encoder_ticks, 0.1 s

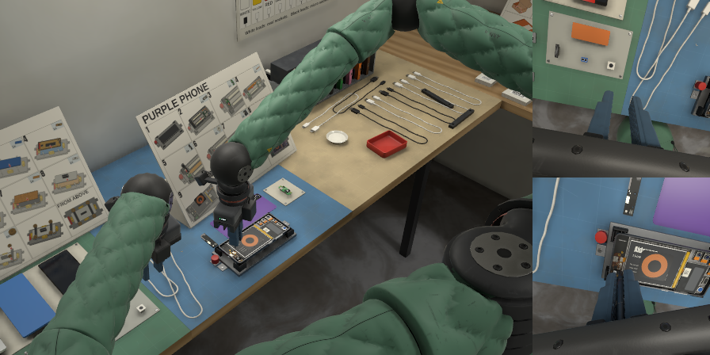R joints 100 1 -116 96 -82 63 62, 647 236 79, 0 0 -100, 48 -88 0, 9. L joints 86 78 -95 123 77 -77 50, 634 451 141, 16 1 -99, 6 -100 0, 22. Torso joints 736. Base. Camera -92 758 994, 59 -49 -64, -64 -77 0
3187,2060,724,3142,1110,2762,2755,9,3022,2939,967,3446,2919,1174,2617,22,736,0,0,2048

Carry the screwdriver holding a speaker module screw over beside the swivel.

3201,2051,707,3141,1127,2745,3081,0,3021,2939,967,3446,2917,1175,2617,22,737,0,0,2048
